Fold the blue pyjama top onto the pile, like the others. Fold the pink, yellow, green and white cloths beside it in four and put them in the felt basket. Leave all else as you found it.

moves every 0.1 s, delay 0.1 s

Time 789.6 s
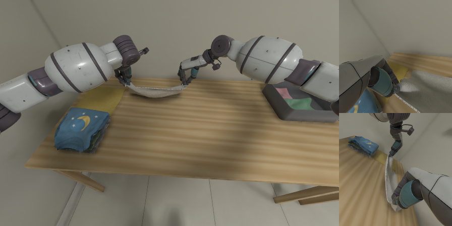C549 R521606403490599509407488533000t516549653i526559653m506568655e627555310 L439605404499600509577506436000t522454653i525434655m506439655e372564308 E500549

R502484497501501500500 L505487495501504500500
R501493499 L502493498500503500500
R500497500
L500500500500500499500
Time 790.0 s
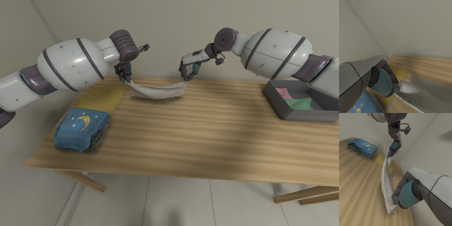C549 R521600402490599511407487534000t516549653i526559653m505568655e629552309 L441600402500599510573507432000t522454653i525434655m506439655e370562307 E500549

hold
hold
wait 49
R503496498501501500500 L503496498501501501500
R507491495501502500500e509492493 L505491495502503501500e497493499
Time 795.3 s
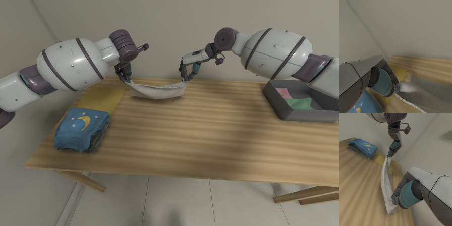C549 R521600402490599511407487534000t516549653i526559653m505568655e629552309 L441600402500599510573507432000t522454653i525434655m506439655e370562306 E500549

R512484491502502501500e514489489 L508484491503505501500
R514480488502502501500 L510479488504506501500
R515479488502502500500 L511479488503506501500
R514477489503503500500 L510477490503506501500
